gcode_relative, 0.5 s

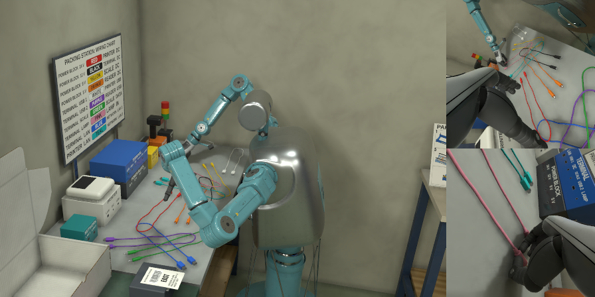R 573 -275 -1, 31 -21 -93, 56 83 0, 1, tips 18 34 107, 19 57 108, 6 43 74. L 424 332 200, 26 0 -97, -1 100 0, 96, tips 15 12 123, 21 -106 124, 4 -106 125. Base. Camera 3 1690 974, 16 -90 -40, -98 -19 4

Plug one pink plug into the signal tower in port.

T1 G91 G1 X-0.1 Y0.0 Z5.1 A0.0 B0.0 C0.0 S0.0
T1 M100 (thumb) 0.4 2.9 -0.8
T1 M100 (index) 0.8 -3.4 -1.3
T1 M100 (middle) 0.1 0.1 -5.8
